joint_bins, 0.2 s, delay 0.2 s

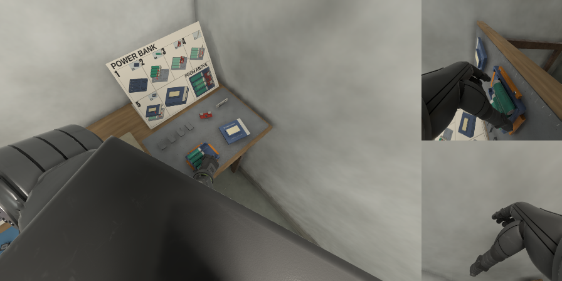R joints -23 141 60 124 -114 51 -7, 495 -48 637, 57 77 -27, 78 -62 -13, 81, tips 13 -10 103, 18 89 104, 3 90 105, -11 90 102, -24 88 86. L joints -31 17 -37 125 -54 -66 15, 287 154 37, 24 59 -77, -93 37 0, 55, tips 13 6 105, 13 -85 105, 5 -36 62, -8 -34 54, -18 -33 50. Torso joints 868. Base. Head 28 63. Camera 108 29 666, 40 21 -89, 47 -88 0

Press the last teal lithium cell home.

128 128 128 128 128 128 128 255 128 128 128 128 128 128 128 128 128 128 128 128 128 128 128 122 131 128 127 123 131 136 173 128 128 128 128 128 128 128 128 128 128 128 128 128 128 128 128 128 128 128 128 128
